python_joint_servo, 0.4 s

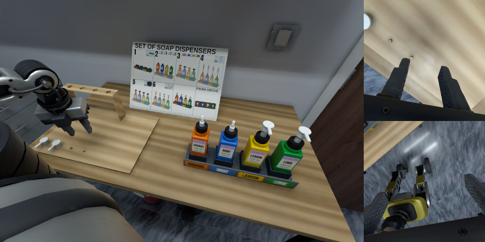R joints 149 48 -102 102 136 -112 59, 310 -211 445, 0 0 -100, 0 -100 0, 110. L joints 90 126 -98 124 -102 77 -130, 197 534 105, 10 14 -99, 77 -63 0, 42. Torso joints 485. Base. Head 37 42. Camera 107 50 475, 59 45 -67, 60 -80 0
right.servo_j([2.599, 0.831, -1.785, 1.776, 2.380, -1.960, 1.036])
right.gripper.move(0.110)
left.servo_j([1.575, 2.203, -1.712, 2.157, -1.784, 1.348, -2.275])
left.gripper.move(0.042)
torso.move(0.485)
base.move(0.000, 0.000, 0.000)
head.move(0.645, 0.735)

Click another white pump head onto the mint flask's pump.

right.servo_j([2.600, 0.830, -1.784, 1.774, 2.380, -1.961, 1.036])
left.servo_j([1.585, 2.265, -1.796, 1.885, -1.740, 1.227, -2.574])
head.move(0.643, 0.733)
